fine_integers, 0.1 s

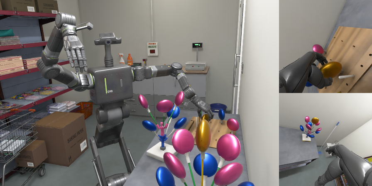R 518 -321 1409, -1 0 -100, 100 0 -1, 96, tips 15 -12 123, 21 106 124, 4 106 125, -13 107 122, -28 104 102. L 383 554 911, -13 31 -94, -92 -38 0, 50, tips 15 -15 124, 24 -80 125, 6 -80 125, -10 -40 66, -21 -39 60. Base. Camera 1467 -534 1547, -85 44 -28, 47 88 -6
51803,-32064,140891,-22176,-22181,38,9600,1493,-1202,12307,2112,10564,12424,394,10632,12533,-1255,10667,12163,-2815,10435,10223,38340,55413,91056,-24275,16205,4253,4976,1533,-1509,12427,2355,-7986,12501,605,-7985,12487,-989,-3997,6571,-2095,-3916,5954,0,0,0

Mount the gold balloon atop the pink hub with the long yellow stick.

51787,-32068,140894,-22165,-22169,29,9600,1492,-1200,12307,2112,10562,12425,393,10631,12533,-1256,10666,12164,-2816,10434,10224,38318,55428,91038,-24272,16200,4251,5415,1535,-1208,12450,2357,-8120,12551,681,-8132,12538,-996,-4000,6667,-2122,-3915,5892,6,6,-3
